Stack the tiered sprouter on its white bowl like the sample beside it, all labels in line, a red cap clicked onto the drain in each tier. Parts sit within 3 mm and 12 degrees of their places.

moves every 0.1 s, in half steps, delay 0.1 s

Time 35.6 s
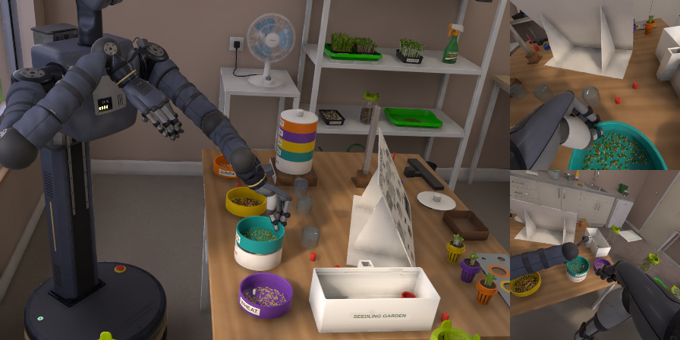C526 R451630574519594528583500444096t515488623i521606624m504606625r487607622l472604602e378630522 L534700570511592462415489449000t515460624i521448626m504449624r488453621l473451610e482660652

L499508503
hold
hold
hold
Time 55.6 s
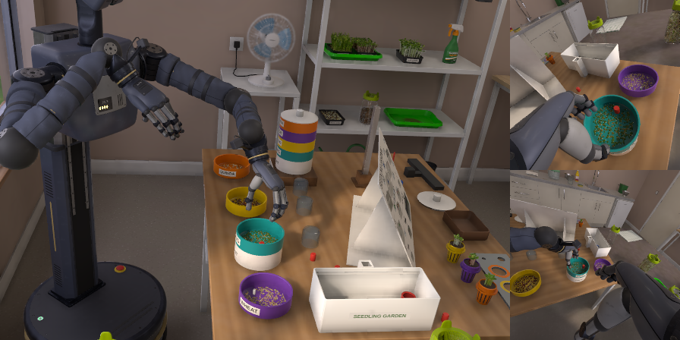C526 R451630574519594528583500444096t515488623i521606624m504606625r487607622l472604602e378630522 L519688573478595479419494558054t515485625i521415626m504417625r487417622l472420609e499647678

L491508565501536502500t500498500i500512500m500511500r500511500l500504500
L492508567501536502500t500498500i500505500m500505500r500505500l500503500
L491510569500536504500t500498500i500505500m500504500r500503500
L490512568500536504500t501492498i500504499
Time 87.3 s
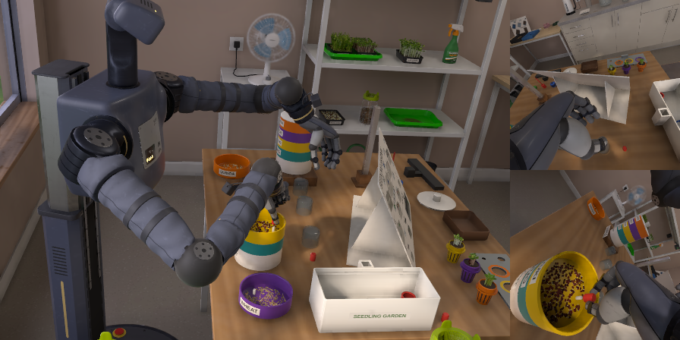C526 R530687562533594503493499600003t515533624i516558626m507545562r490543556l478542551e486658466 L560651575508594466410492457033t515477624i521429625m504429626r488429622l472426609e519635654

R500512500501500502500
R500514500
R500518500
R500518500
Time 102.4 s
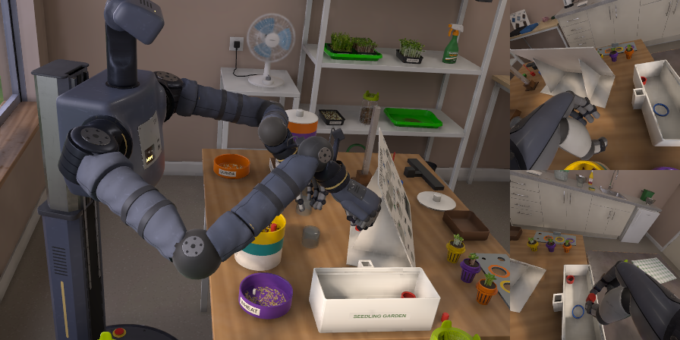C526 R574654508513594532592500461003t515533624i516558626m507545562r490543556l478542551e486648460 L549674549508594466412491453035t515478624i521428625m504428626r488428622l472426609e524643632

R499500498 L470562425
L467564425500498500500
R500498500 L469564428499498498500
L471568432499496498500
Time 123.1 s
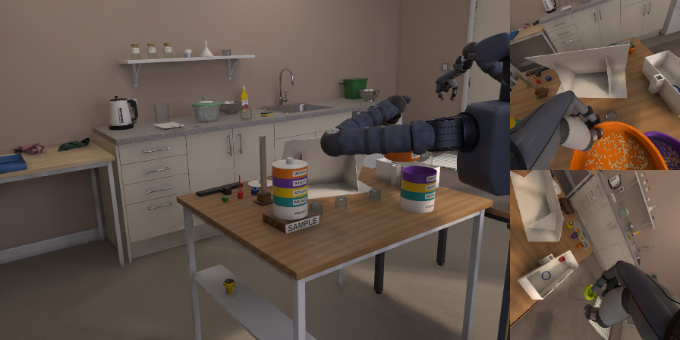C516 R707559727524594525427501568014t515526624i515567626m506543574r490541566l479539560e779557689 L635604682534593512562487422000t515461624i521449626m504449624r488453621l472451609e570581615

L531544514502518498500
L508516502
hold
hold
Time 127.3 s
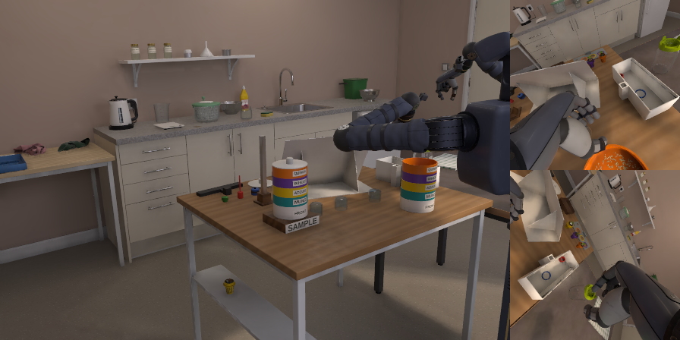C516 R707559726524594525427500568014t515526624i515567626m506543574r490541566l479539560e780557689 L654598701534593510552490415033t515477625i521429625m504429626r488428622l472427609e584579638

L498438574
L500438576504500502500
L500440578506500502500e534458534
L500442578506500504500
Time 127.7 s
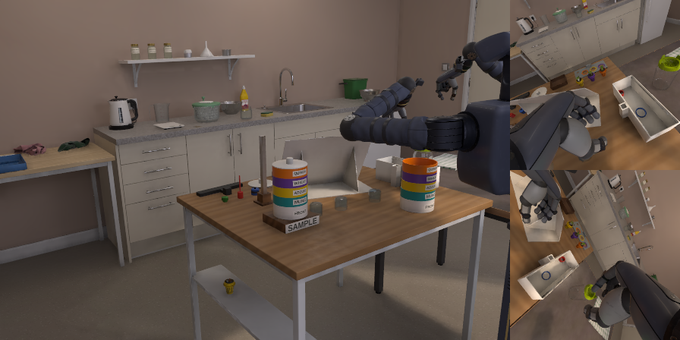C516 R707559726524594525427500568014t515526624i515567626m506543574r490541566l479539560e779557689 L654585717533594512552493415033t515477625i521429625m504429626r488428622l472427609e591571646

L500442578506500504500
L500440578508500504500
L500440576508498504500
L499452558508498504500
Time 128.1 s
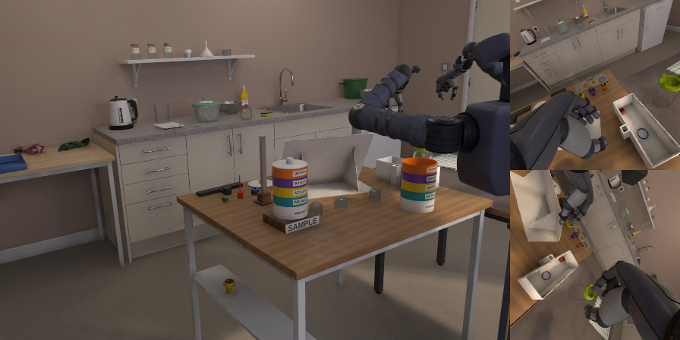C516 R707559726524594525427500568014t515526624i515567626m506543574r490541566l479539560e779557689 L653572734530594516552498415033t515477625i521429625m504429626r488428622l472427609e601563653

L500478528
hold
L498500498
hold
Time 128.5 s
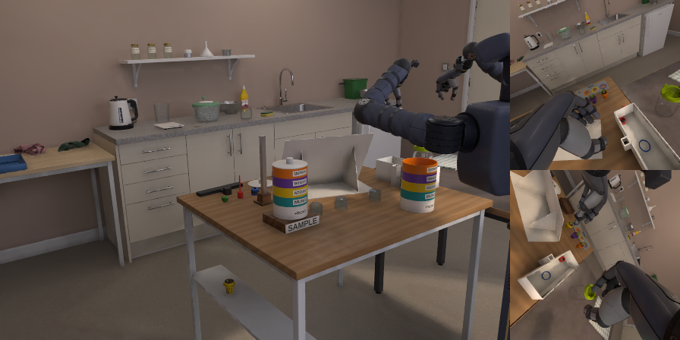C516 R707559726524594525427500568014t515526624i515567626m506543574r490541566l479539560e779557689 L653569738529594518553500415033t515477625i521429625m504429626r488428622l472427609e604561654

hold
B500500501
B500500504
B500500509
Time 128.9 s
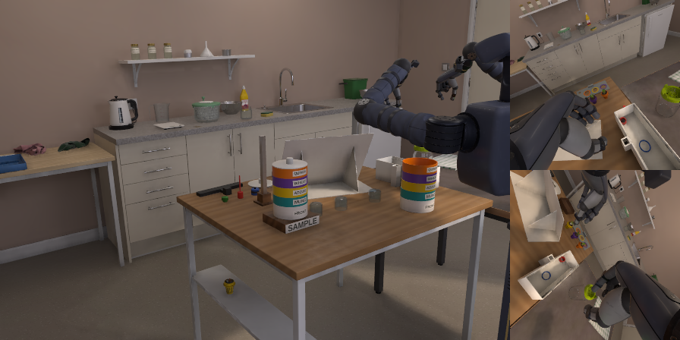C516 R707559727524594525427500568014t515526624i515567626m506543574r490541566l479539560e779557690 L653569738529594518553500415033t515477625i521429625m504429626r488428622l472427609e603561653

B500500515
B500500522
B500500528
L498500498 B500500534
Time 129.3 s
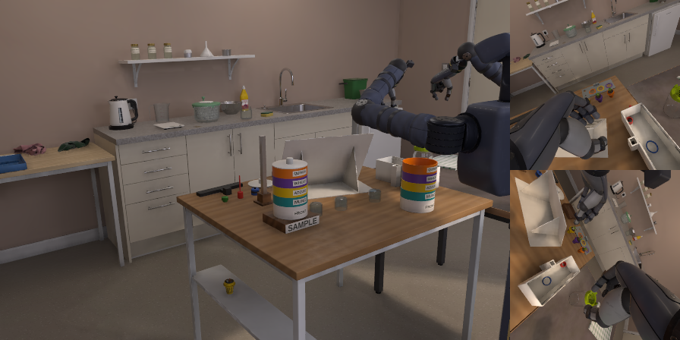C516 R698559726522594526423500564014t515526624i515567626m506543574r490541566l479539560e772557694 L643569734528594520558500419033t515477625i521429625m504429626r488428622l472427609e599561647

R496500498 B500500540
B500500545
B500500550
L498500498 B500500555
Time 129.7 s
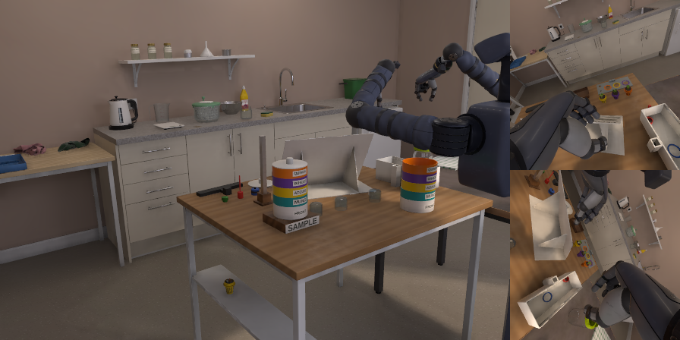C516 R678559724518594529415500553014t515526624i515567626m506543574r490541566l479539560e756557702 L623569725525594524568500427033t515477625i521429625m504429626r488428622l472427609e591561633

B500500561
L498498498 B500500565
R498498498 B500500569
B500500572
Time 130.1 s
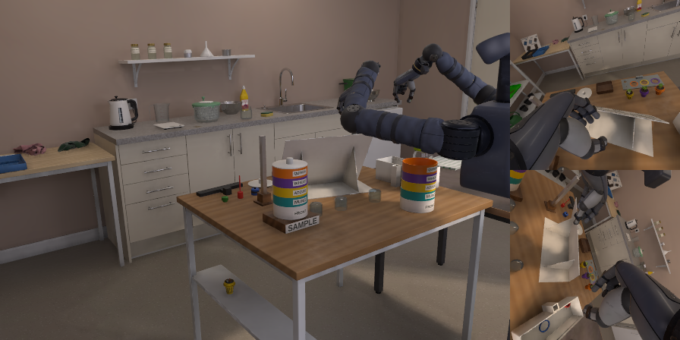C516 R651559717513594532407500535014t515526624i515567626m506543574r490541566l479539560e732557710 L597569707520594528581500441033t515477625i521429625m504429626r488428622l472427609e583561610

B500500575
L500500498 B500500578
B500500581
B500500583
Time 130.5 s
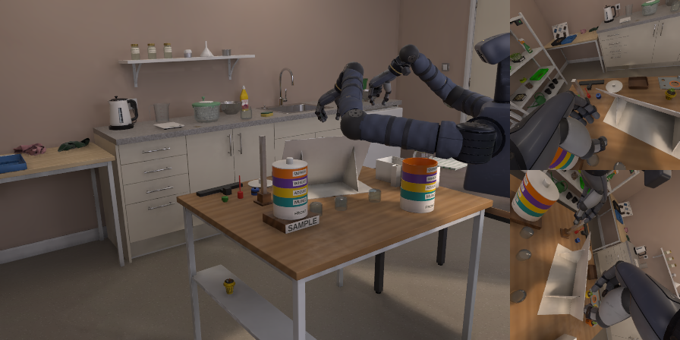C516 R621559701505594534401501513014t515526624i515567626m506543574r490541566l479539560e701557713 L570569678513594532592500462033t515477625i521429625m504429626r488428622l472427609e579561581

B500500585
B500500586
B500500586
B500500586
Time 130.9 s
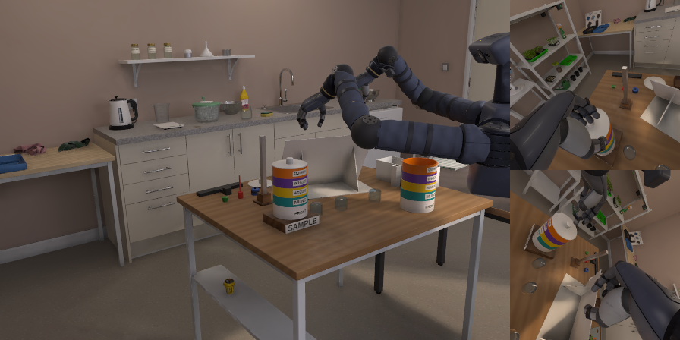C516 R593559675496594534401501487014t515526624i515567626m506543574r490541566l479539560e667557708 L550570641505594534599500487033t515477625i521429625m504429626r488428622l472427609e583561549

B500500586
B500500585
B500500583
B500500582
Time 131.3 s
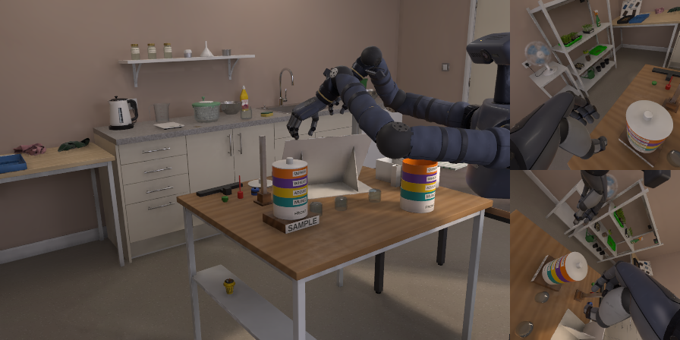C516 R572559644488594532407501463014t515526624i515567626m506543574r490541566l479539560e636557694 L540570600496594534599500512033t515477625i521429625m504429626r488428622l472427609e595561520

B500500580
B500500577
B500500573
B500500570
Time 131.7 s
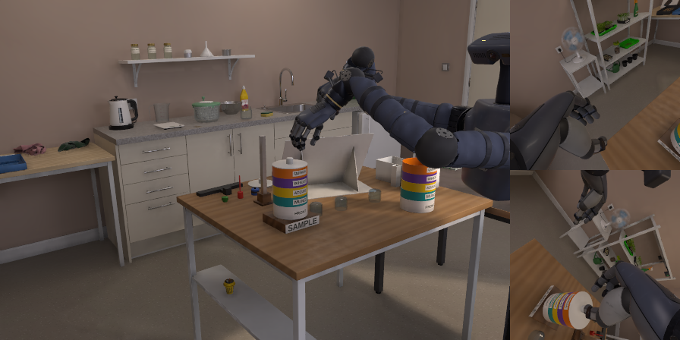C516 R561559612481594528418501442014t515526624i515567626m506543574r490541566l479539560e612557676 L540570562488594532594500535033t515477625i521429625m504429626r488428622l472427609e612561496

B500500566
B500500561
L500498502 B500500557
B500500552
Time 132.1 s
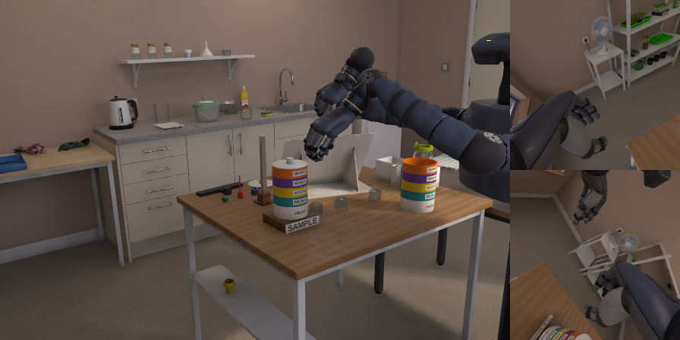C516 R558559585476594524431501428014t515526624i515567626m506543574r490541566l479539560e595557657 L546569531482594529586500552033t515477625i521429625m504429626r488428622l472427609e629561481

R500500502 B500500547
L500500502 B500500541
B500500535
B500500529
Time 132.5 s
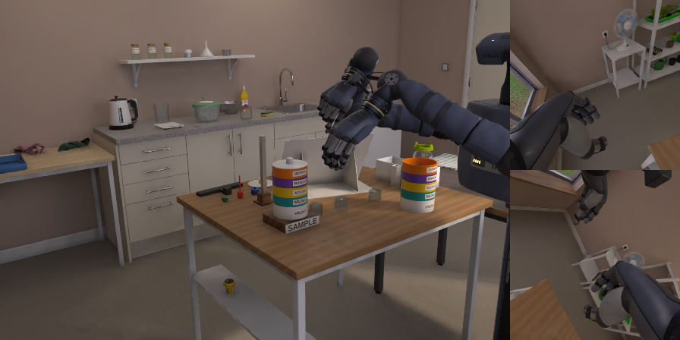C516 R558559566473594521441501420014t515526624i515567626m506543574r490541566l479539560e587557642 L553569512478594527578500562033t515477625i521429625m504429626r488428622l472427609e643561472

R500500504 L500500502 B500500524
B500500518
L500500504 B500500511
hold
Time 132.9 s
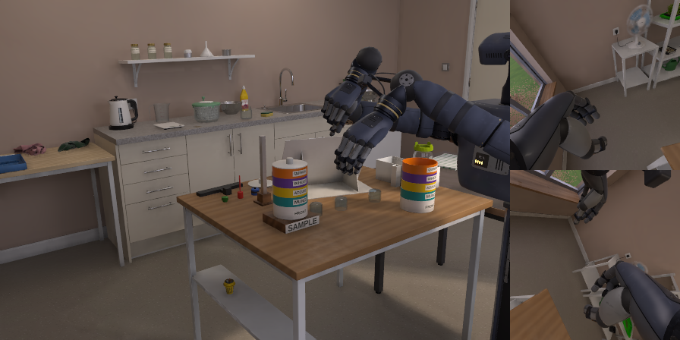C516 R559559558472594519445501416014t515526624i515567626m506543574r490541566l479539560e583557636 L558569503477594526575500566033t515477625i521429625m504429626r488428622l472427609e649561469

B504500503
B511500507
B519500512
R494502494500500500500 L494504494 B527501518
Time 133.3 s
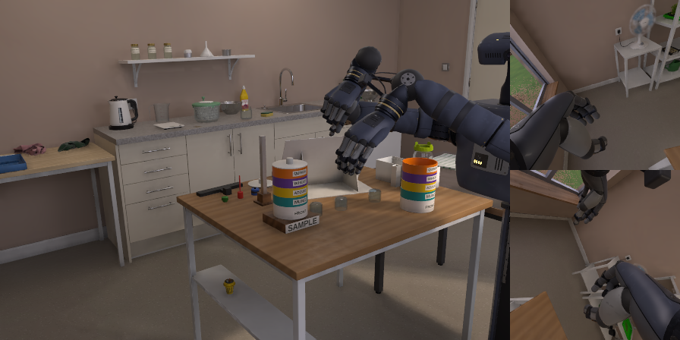C516 R557559554471594518447500415014t515526624i515567626m506543574r490541566l479539560e578557632 L556569500476594525573501568033t515477625i521429625m504429626r488428622l472427609e647561466

B535501523
R498502496 L498502494 B542501527
B548501531
B554502536
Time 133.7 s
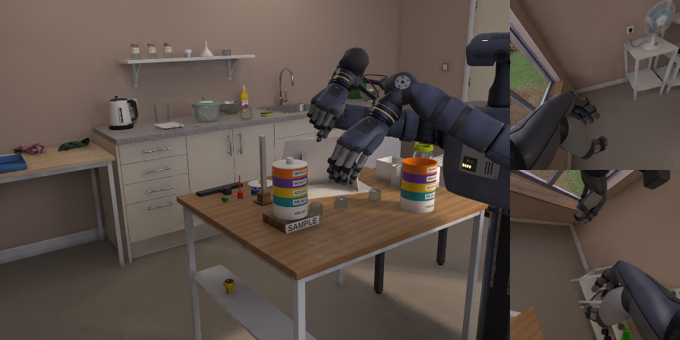C516 R543559534469594516454500411014t515526624i515567626m506543574r490541566l479539560e559557614 L547569479474594523568500574033t515477625i521429625m504429626r488428622l472427609e641561454

B559502539
R500502494 B562503541
L500502496 B565503543
B567503543
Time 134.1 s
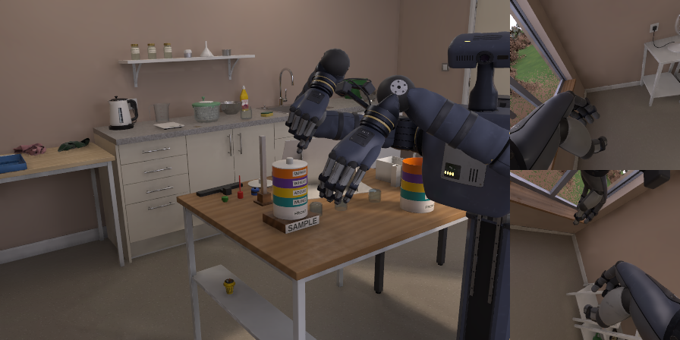C516 R527559501468594512466500406014t515526624i515567626m506543574r490541566l479539560e533557582 L537569447472594520558500582033t515477625i521429625m504429626r488428622l472427609e634561434

B568503543
B568503544
B567503543
B564503542
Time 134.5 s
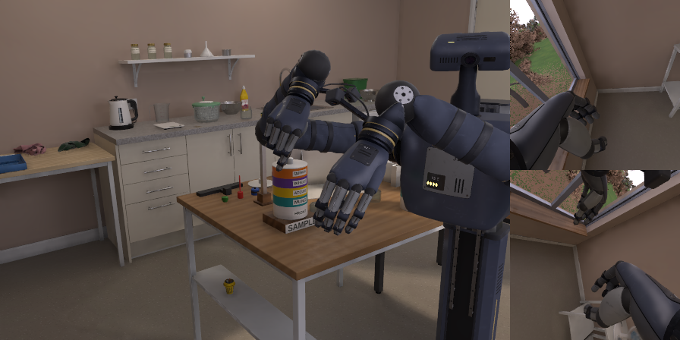C516 R513559464467594508478500402014t515526624i515567626m506543574r490541566l479539560e508557545 L531570412470594516546500589033t515477625i521429625m504429626r488428622l472427609e629561412

R502498500 B561503540
B557502536
B551502532
B545502530
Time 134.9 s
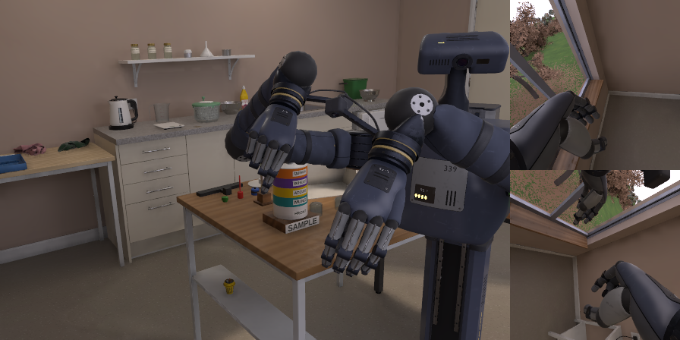C516 R506559431466594504490500401014t515526624i515567626m506543574r490541566l479539560e492557511 L529570381468594512536500593033t515477625i521429625m504429626r488428622l472427609e627561393

B539501525
B531501519
L500496504 B523501515
R500498508 L500496506 B515501510
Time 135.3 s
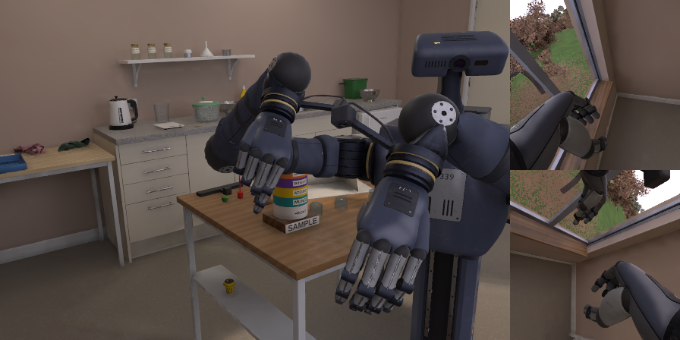C516 R504559411466594502496500400014t515526624i515567626m506543574r490541566l479539560e484557491 L530570364467594510530500596033t515477625i521429625m504429626r488428622l472427609e626561382

B507501504
B503500500
B504500495
B508500489
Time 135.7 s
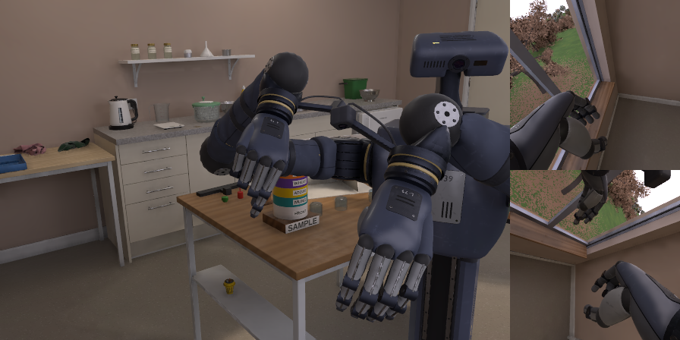C516 R502559411466594501496500400014t515526624i515567626m506543574r490541566l479539560e483557490 L529569363467594510530500595033t515477625i521429625m504429626r488428622l472427609e624561380

B513500483
B517500476
R496502498 L494502498 B521500469
B525500463
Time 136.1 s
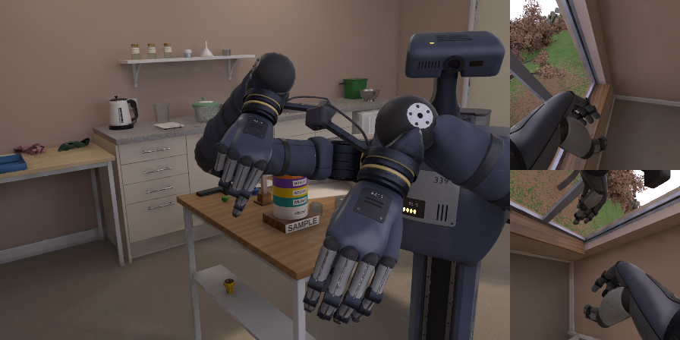C516 R492559412466594504490500401014t515526624i515567626m506543574r490541566l479539560e478557492 L516569362468594512536500593033t515477625i521429625m504429626r488428622l472427609e613561374

B529499457
R498500500 L498500500 B532499450
B536498446
B539498441
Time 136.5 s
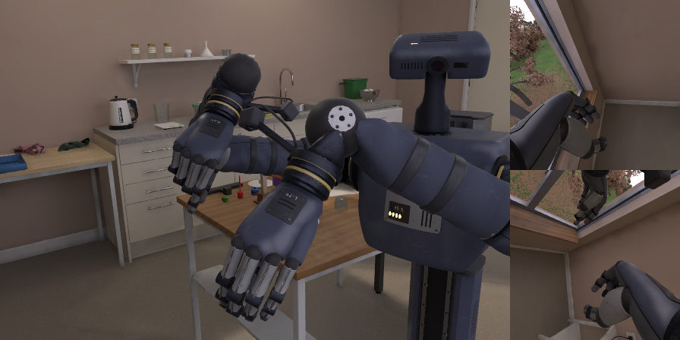C516 R473559418467594508477500403014t515526624i515567626m506543574r490541566l479539560e469557499 L490569366470594516548500588033t515477625i521429625m504429626r488428622l472427609e587561365

L498500502 B542497437
R498500502 B545497434
B548497431
B550496428
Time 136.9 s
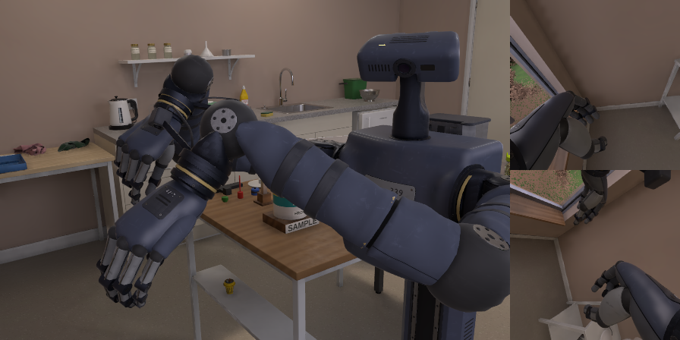C516 R448559431469594514459500409014t515526624i515567626m506543574r490541566l479539560e459557512 L454569377473594522563500577033t515477625i521429625m504429626r488428622l472427609e549561357

L498502502500502500500 B553496423
B555495422
B557495420
R498500504 B558495419
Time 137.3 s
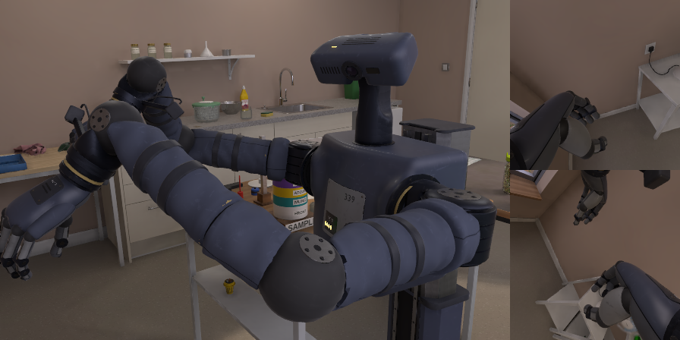C516 R420559454473594521439500421014t515526624i515567626m506543574r490541566l479539560e450557530 L414570400479594528580500560033t515477625i521429625m504429626r488428622l472427609e502561358

B559495419
L500498502 B560494417
B561494416
B562494416
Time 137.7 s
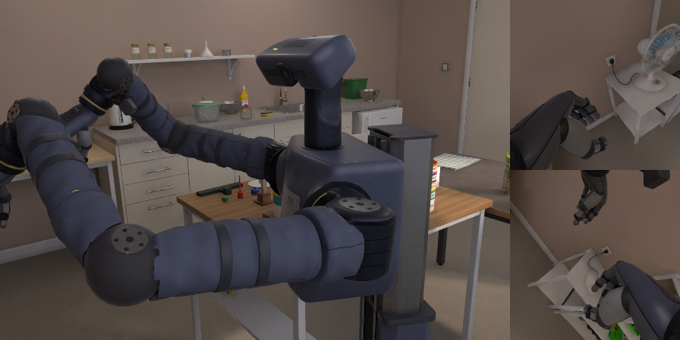C516 R397559486479594527421500439014t515526624i515567626m506543574r490541566l479539560e446557552 L377569435487594532593500537033t515477625i521429625m504429626r488428622l472427609e452561372

B562494417
B562494416
B561495417
B560495418
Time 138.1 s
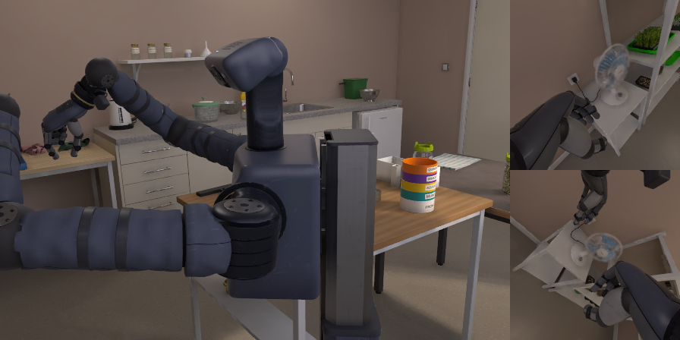C516 R382559523487594532408500462014t515526624i515567626m506543574r490541566l479539560e446557573 L349569479496594534599500512033t515477625i521429625m504429626r488428622l472427609e406561399

B560495418
B559495419
R502500502 B557495421
B555495423
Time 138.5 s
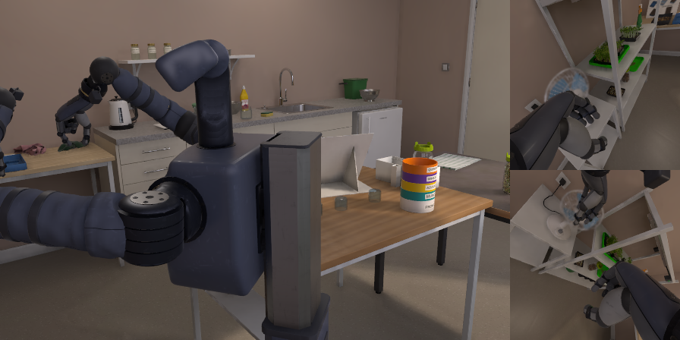C516 R377559561495594534401500486014t515526624i515567626m506543574r490541566l479539560e452557594 L335570526505594534599500487033t515477625i521429625m504429626r488428622l472427609e369561435

B554495427
B551495430
B549496434
B546496439
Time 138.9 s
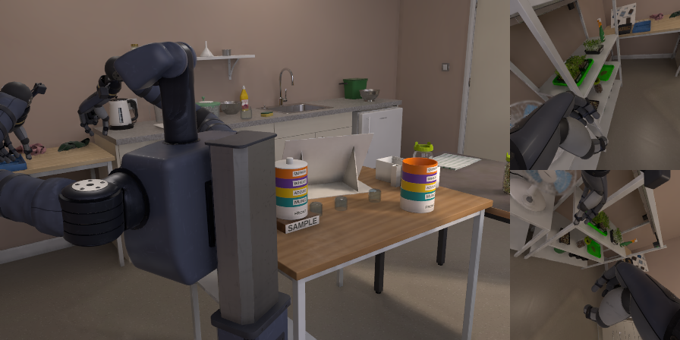C516 R381559595503594534400500508014t515526624i515567626m506543574r490541566l479539560e462557610 L332570571512594532594500465033t515477625i521429625m504429626r488428622l472427609e346561474

B544497443
L502498498 B541497448
R500500498 B537497453
L500498498 B534498457
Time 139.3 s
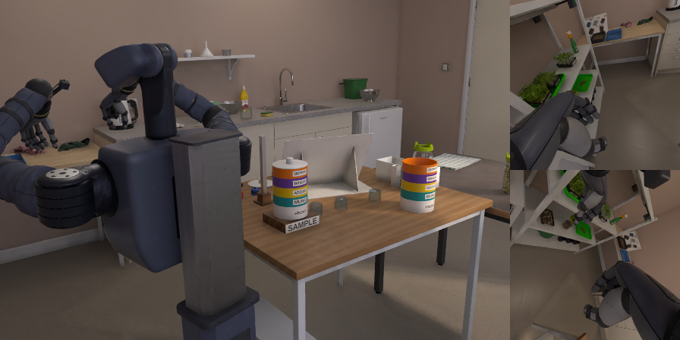C516 R390559621509594533403500526014t515526624i515567626m506543574r490541566l479539560e472557622 L337570606518594529586500449033t515477625i521429625m504429626r488428622l472427609e333561508

L502498496 B531498463
B527498468
R500498496 B523499473
L500498498500498500500 B519499480
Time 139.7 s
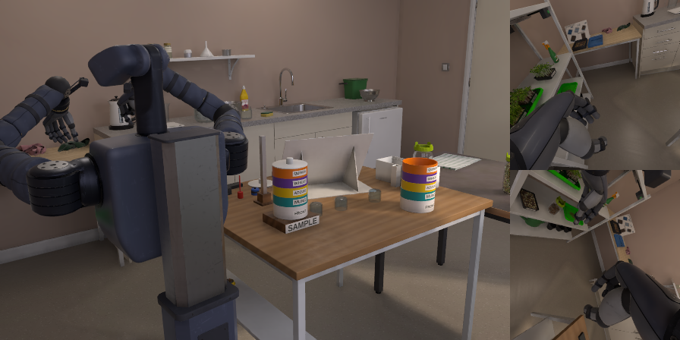C516 R398559637513594532407500537014t515526624i515567626m506543574r490541566l479539560e479557628 L344570628521594527579500439033t515477625i521429625m504429626r488428622l472427609e328561531

B515499483
L498498496 B511499487
L500498496 B508499492
R500498498 B504499496
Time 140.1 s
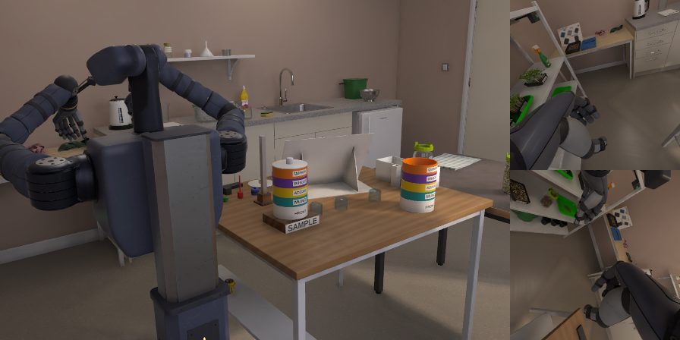C516 R401559643514594531409500541014t515526624i515567626m506543574r490541566l479539560e481557631 L346569637522594526577500437033t515477625i521429625m504429626r488428622l472427609e326561541

hold
hold
hold
hold
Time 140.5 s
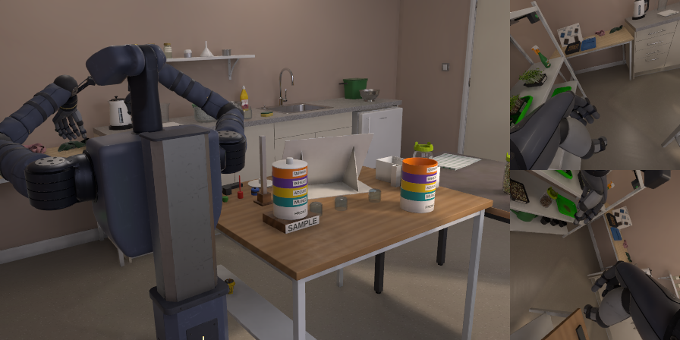C516 R400559643514594531409500541014t515526624i515567626m506543574r490541566l479539560e481557631 L346569636522594527577500437033t515477625i521429625m504429626r488428622l472427609e326561541

hold
hold
hold
hold
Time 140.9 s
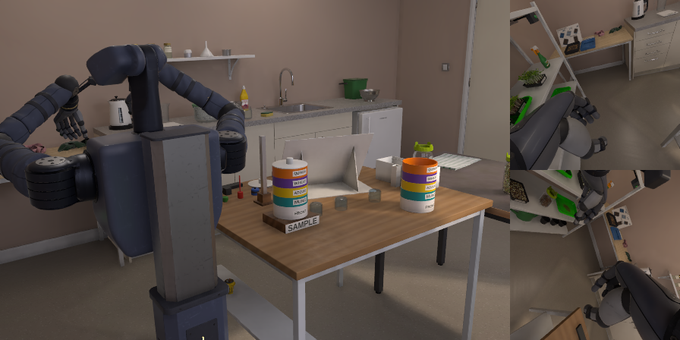C516 R401559643514594531409500541014t515526624i515567626m506543574r490541566l479539560e481557631 L346569637522594526577500436033t515477625i521429625m504429626r488428622l472427609e326561541

B501500500
B503500500
B508500500
B513500500
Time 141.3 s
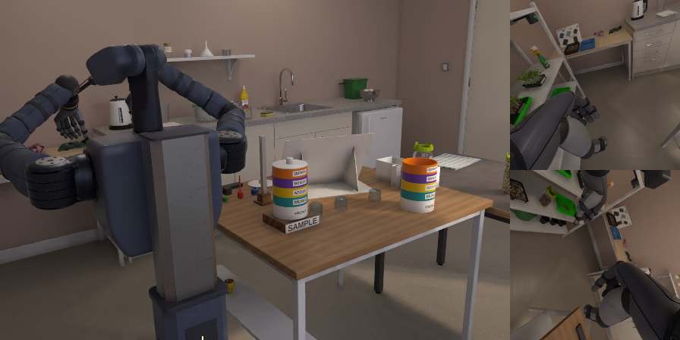C516 R401559644514594531409500542014t515526624i515567626m506543574r490541566l479539560e481557632 L347569638522594526577500436033t515477625i521429625m504429626r488428622l472427609e326561543

B518500502
B523500504
B528500504
B532501504
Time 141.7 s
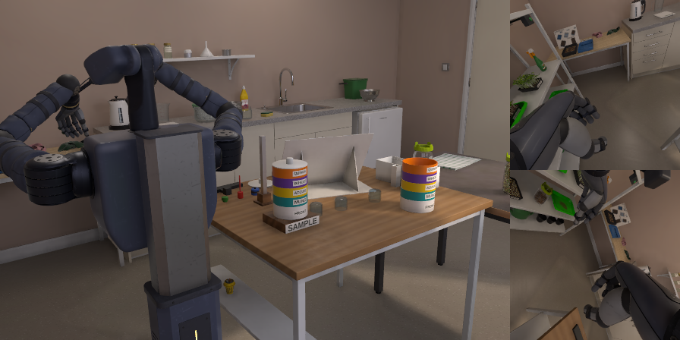C516 R398559653515594531410500543014t515526624i515567626m506543574r490541566l479539560e478557640 L343569648522594526576500435033t515477625i521429625m504429626r488428622l472427609e321561553

B536501504
B541501503
B545501501
B549501500
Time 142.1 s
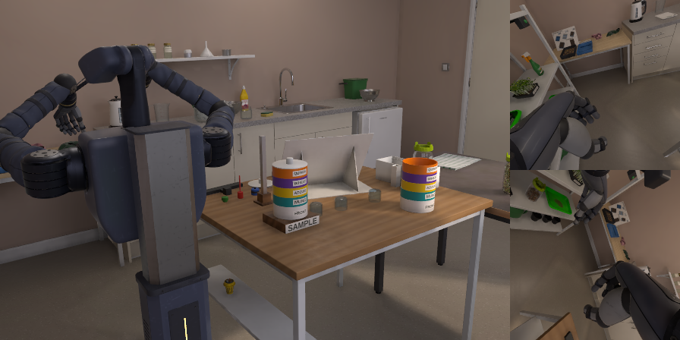C516 R389559668515594531410500544014t515526624i515567626m506543574r490541566l479539560e469557654 L334569663522594526576500435033t515477625i521429625m504429626r488428622l472427609e312561568

B553501499
B556501498
B559501496
B562501494
